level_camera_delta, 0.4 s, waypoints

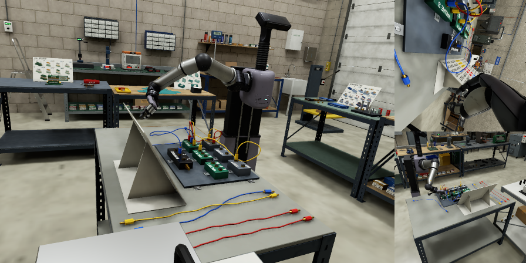R -240 338 1315, -56 67 -48, 65 0 -76, 11, tips 13 23 104, 13 56 105, 5 37 62, -8 34 56. Base. Camera 503, 2 29 96, 100 -8 0

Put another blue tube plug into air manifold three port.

R493653496500498500501t500500500i500499500m500500500r500500500 B500500500
